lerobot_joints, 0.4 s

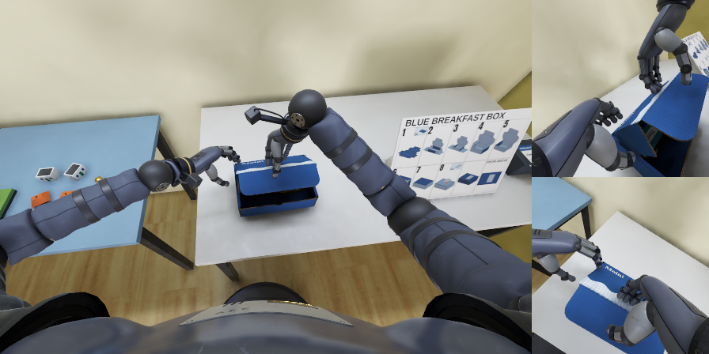R joints 40 16 -45 104 40 -101 49, 467 -17 213, -42 14 -89, 90 18 -40, 50, tips 15 15 124, 21 79 125, 4 80 126, -13 80 122, -27 82 109. L joints 31 53 -61 110 41 -22 41, 491 106 157, 7 -50 -87, -89 37 -28, 63, tips 15 -8 124, 21 -86 125, 4 -86 125, -12 -86 122, -27 -88 109. Torso joints 809. Base. Head 0 58. Camera 119 0 726, 52 0 -85, 0 -100 0
{"right_j1.pos": 39.6, "right_j2.pos": 15.6, "right_j3.pos": -44.6, "right_j4.pos": 103.8, "right_j5.pos": 40.4, "right_j6.pos": -101.0, "right_j7.pos": 49.3, "right_grip.pos": 52, "right_thumb_x.pos": 15.1, "right_thumb_y.pos": 14.6, "right_thumb_z.pos": 124.1, "right_index_x.pos": 20.8, "right_index_y.pos": 79.3, "right_index_z.pos": 125.2, "right_middle_x.pos": 4.1, "right_middle_y.pos": 79.6, "right_middle_z.pos": 125.6, "right_ring_x.pos": -12.6, "right_ring_y.pos": 80.1, "right_ring_z.pos": 121.6, "right_little_x.pos": -27.1, "right_little_y.pos": 82.1, "right_little_z.pos": 109.0, "left_j1.pos": 30.7, "left_j2.pos": 53.1, "left_j3.pos": -61.3, "left_j4.pos": 109.7, "left_j5.pos": 41.5, "left_j6.pos": -22.5, "left_j7.pos": 41.1, "left_grip.pos": 65, "left_thumb_x.pos": 15.0, "left_thumb_y.pos": -8.1, "left_thumb_z.pos": 124.2, "left_index_x.pos": 20.8, "left_index_y.pos": -85.5, "left_index_z.pos": 124.9, "left_middle_x.pos": 4.3, "left_middle_y.pos": -85.8, "left_middle_z.pos": 125.4, "left_ring_x.pos": -12.4, "left_ring_y.pos": -85.9, "left_ring_z.pos": 121.6, "left_little_x.pos": -27.2, "left_little_y.pos": -87.7, "left_little_z.pos": 109.2, "t1.pos": 809.4, "forward.pos": 0.0, "left.pos": 0.0, "turn_left.pos": 0.0, "pan.pos": 0.1, "tilt.pos": 58.3}

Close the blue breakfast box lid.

{"right_j1.pos": 39.6, "right_j2.pos": 15.6, "right_j3.pos": -44.6, "right_j4.pos": 103.8, "right_j5.pos": 40.4, "right_j6.pos": -101.0, "right_j7.pos": 49.3, "right_grip.pos": 52, "right_thumb_x.pos": 15.3, "right_thumb_y.pos": 14.5, "right_thumb_z.pos": 124.1, "right_index_x.pos": 20.8, "right_index_y.pos": 79.3, "right_index_z.pos": 125.2, "right_middle_x.pos": 4.1, "right_middle_y.pos": 78.9, "right_middle_z.pos": 125.7, "right_ring_x.pos": -12.6, "right_ring_y.pos": 79.9, "right_ring_z.pos": 121.6, "right_little_x.pos": -27.2, "right_little_y.pos": 81.9, "right_little_z.pos": 109.0, "left_j1.pos": 27.8, "left_j2.pos": 47.5, "left_j3.pos": -59.6, "left_j4.pos": 107.6, "left_j5.pos": 35.7, "left_j6.pos": -24.2, "left_j7.pos": 42.5, "left_grip.pos": 51, "left_thumb_x.pos": 15.1, "left_thumb_y.pos": -18.3, "left_thumb_z.pos": 124.2, "left_index_x.pos": 20.8, "left_index_y.pos": -79.3, "left_index_z.pos": 124.9, "left_middle_x.pos": 4.3, "left_middle_y.pos": -82.1, "left_middle_z.pos": 125.5, "left_ring_x.pos": -12.4, "left_ring_y.pos": -80.7, "left_ring_z.pos": 121.6, "left_little_x.pos": -27.2, "left_little_y.pos": -82.8, "left_little_z.pos": 109.3, "t1.pos": 809.4, "forward.pos": 0.0, "left.pos": 0.0, "turn_left.pos": 0.0, "pan.pos": 0.1, "tilt.pos": 58.3}
